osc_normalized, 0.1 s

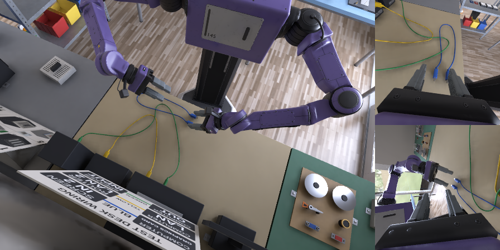R 393 -167 196, -3 87 -49, 39 -44 -81, 40. L 399 -33 63, -10 -76 -64, -99 12 0, 55. Base. Camera 777 -4 869, -39 -6 -92, -29 96 6

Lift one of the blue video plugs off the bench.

[0.000, 0.000, 0.000, 0.000, 0.000, 0.000, 0.14, 0.000, 0.000, 0.000, 0.000, 0.000, 0.000, -0.16, 0.000, 0.000, 0.000]
